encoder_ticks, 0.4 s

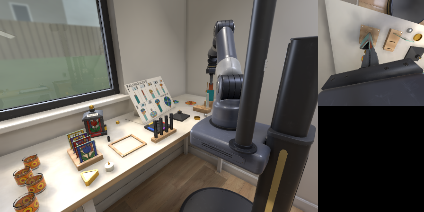R joints 54 49 57 0 74 -84, 399 -459 207, 0 1 -100, -50 86 1, 2. Torso joints 539. Base. Camera -199 670 451, 70 -63 -33, -68 -73 -5
2658,2611,2694,2051,2891,1093,2,539,0,0,2048

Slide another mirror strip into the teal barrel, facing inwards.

2658,2643,2726,2051,2825,1092,0,539,0,0,2048
